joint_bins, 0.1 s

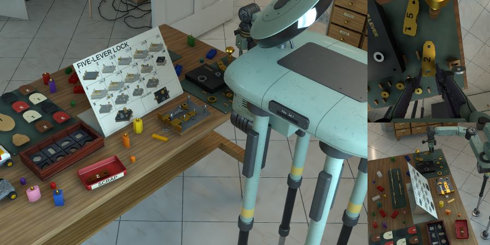R joints 94 101 -84 89 -80 97 11, 589 -414 871, 0 0 -100, -26 -96 0, 31. Torso joints 581. Base. Camera -488 1015 1960, 56 -54 -63, -70 -71 0

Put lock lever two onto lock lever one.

129 130 130 136 132 128 145 46 128 128 128 128
